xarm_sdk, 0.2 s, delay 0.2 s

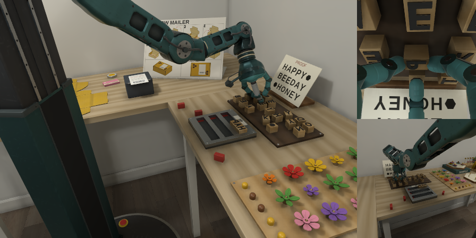R 552 328 890, 36 18 -92, 2 98 20, 26, tips 0 -24 152, 20 12 153, -15 9 150. Base. Camera 434 -594 1317, -19 85 -49, 98 17 -9
arm.set_servo_cartesian([551.6, 328.1, 890.1, 167.7, 20.4, 174.6])
arm.set_gripper_position(151)
arm.move_thumb(0.0, -23.5, 152.4)
arm.move_index(20.1, 11.6, 152.6)
arm.move_middle(-15.3, 8.8, 150.2)
base.move(0.0, 0.0, 0.0)

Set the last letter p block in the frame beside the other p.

arm.set_servo_cartesian([544.3, 320.2, 917.3, 168.0, 21.7, 186.1])
arm.set_gripper_position(66)
arm.move_thumb(0.0, -19.0, 151.0)
arm.move_index(14.1, 7.6, 150.4)
arm.move_middle(-14.6, 9.2, 150.0)
base.move(-0.1, 0.0, 0.0)
